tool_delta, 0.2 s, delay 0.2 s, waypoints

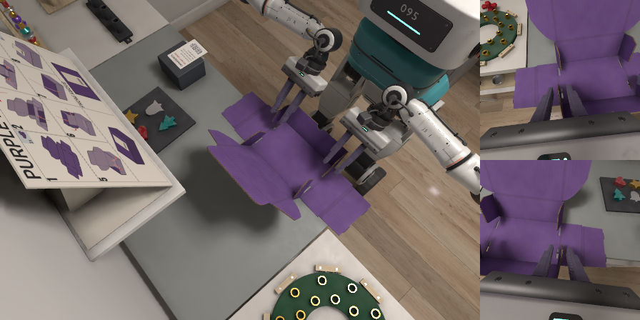R 119 900 566, -43 83 -36, -62 2 78, 34. L 266 898 393, -44 83 -34, -65 -3 76, 34. Base. Camera 1767, 0 91 41, 100 0 0

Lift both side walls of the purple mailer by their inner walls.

R506525457520483505503 L506476456480482494503 B499500500
